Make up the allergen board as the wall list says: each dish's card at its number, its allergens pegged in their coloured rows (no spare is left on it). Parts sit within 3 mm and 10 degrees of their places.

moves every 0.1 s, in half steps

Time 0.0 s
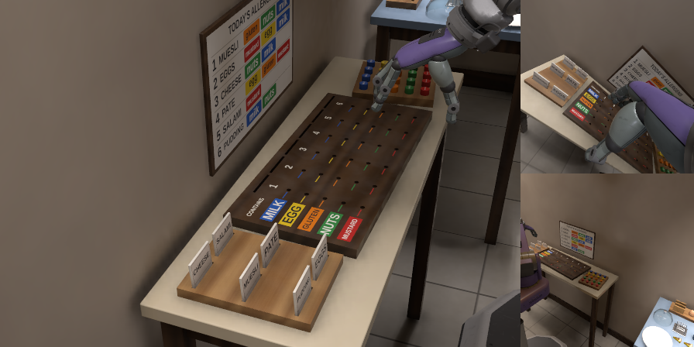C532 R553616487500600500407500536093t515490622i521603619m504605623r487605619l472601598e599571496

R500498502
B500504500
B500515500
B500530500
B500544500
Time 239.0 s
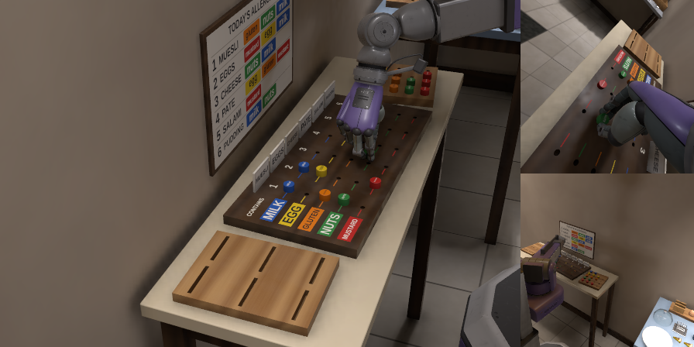C532 R546667543510597522458524412013t514531622i524560622m506559623r492529565l483531557e573608564

hold
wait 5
R500500500499504502500
R500504498499508502500
R499504496499508502500
R499504496
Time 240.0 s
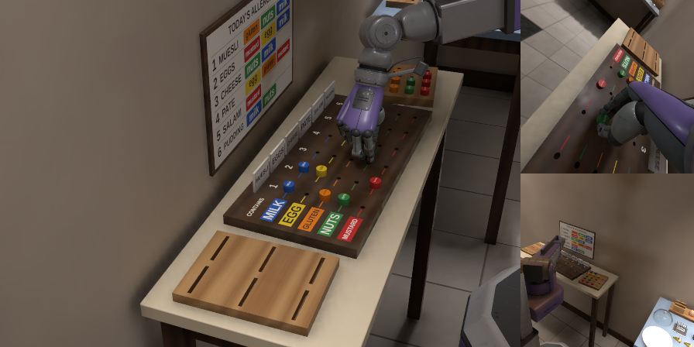C532 R545668543510597521455523414013t514531622i524560622m506559623r492529565l483531557e574609564

hold
R500502498
R500500500496500501500
R502500501491500504500t502510497
R504502507483500508500
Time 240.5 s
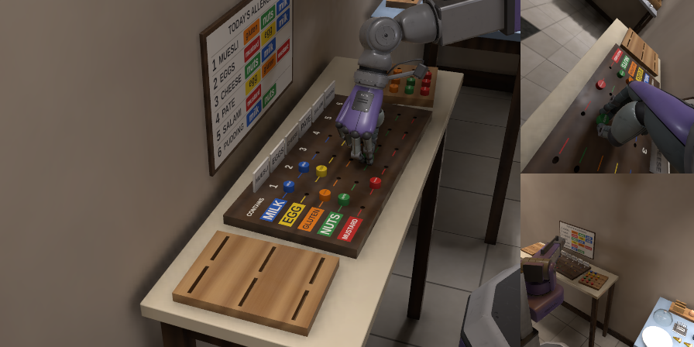C532 R545669542510598520454522414014t514531622i524560622m506559623r492529565l483531557e574610564

R507504511476500512500
R507506513474500512500t502512496i499495499m500495498
R507508513476500512500t502510497i499496499m500496498
R504508509482500509500
R503506505
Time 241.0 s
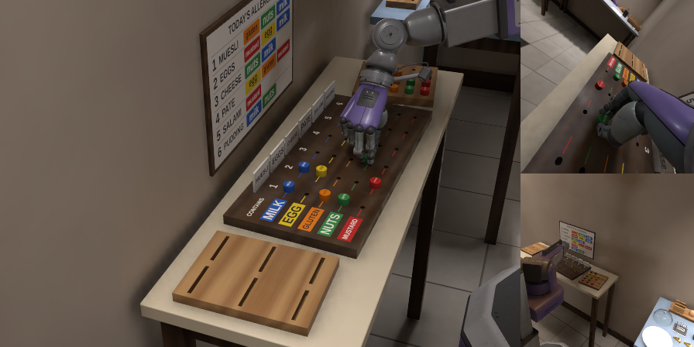C532 R546671544500600501453501412014t515531622i524560622m507559623r492529565l483531557e580615573

hold
R502500501
hold
hold
hold
Rt501505499i500498500m500498500r500500499
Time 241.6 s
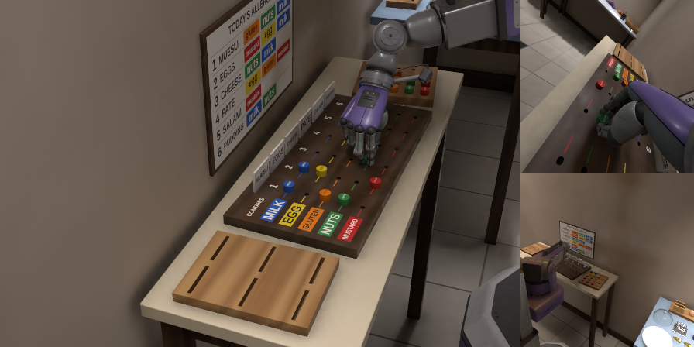C532 R546671544500600499453499412014t515531622i524560622m507559623r492529565l483531557e580616574

R502496501t500501500i499500500m500501500r500500499l499500500
Rt500499500i500501500r499500500l500500499
Rr499500500l501500500
Rt500499500i500501500m500501500r500500501l501500500
Rt500499500i500501500m500501500r501500500
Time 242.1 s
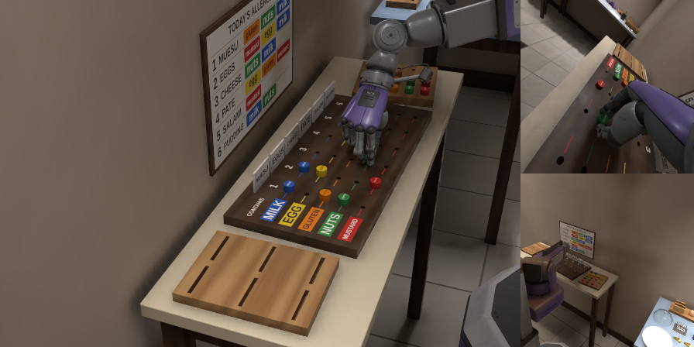C532 R546671544500600499453499412017t515529622i524562623m507561623r492528565l483531556e580615574

R500494500t500495500i500506501m500506500r501500500l500500501
R500488502t500492500i500510500m500511500r500500504l500500506
R501474504t500491500i500512500m500512500r499502509l500499507
R503464514t500495500i500508500l499501507
R507464535498498500500t500499500i500503499r499501506l500501504
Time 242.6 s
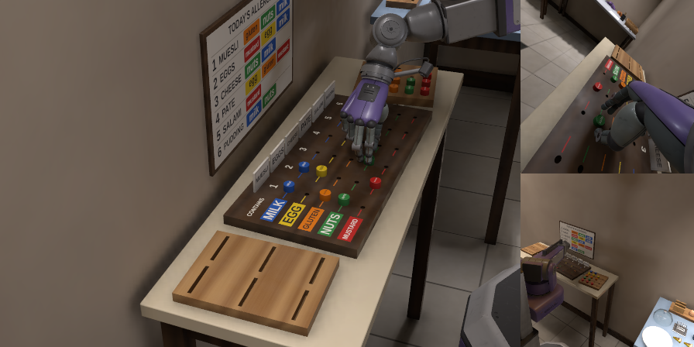C532 R546668544500600499453499412036t515521622i524573624m507572623r492529571l483530562e580612575

R509472564500496500500r499501505l500502507
R510484592500494500500l500501506
R513494612500492500500l500500504
R513498622500490500500l500501502
R516498626502490500500l500501502
